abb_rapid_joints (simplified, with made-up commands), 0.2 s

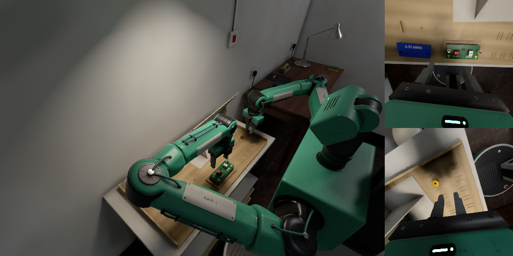R joints 102 71 -98 132 -85 89 -10, 418 -305 125, 1 1 -100, -95 31 0, 24. L joints 112 27 -97 124 108 -82 83, 405 42 192, 1 0 -100, -20 -98 0, 70. Torso joints 527. Camera 137 567 882, 47 -59 -65, -79 -62 -1
T_ROB_R: MoveAbsJ [101.8,70.7,-97.9,132.4,-85.4,89.3,-10.4], v10, fine, tool0;
T_ROB_R: g_MoveTo 23.8;
T_ROB_L: MoveAbsJ [112.5,26.6,-96.5,123.7,108.1,-82.2,83.4], v10, fine, tool0;
T_ROB_L: g_MoveTo 70.5;
Set_torso [527.2];

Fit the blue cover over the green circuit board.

T_ROB_L: MoveAbsJ [113.3,30.4,-101.4,127.5,105.9,-79.0,103.8], v200, fine, tool0;
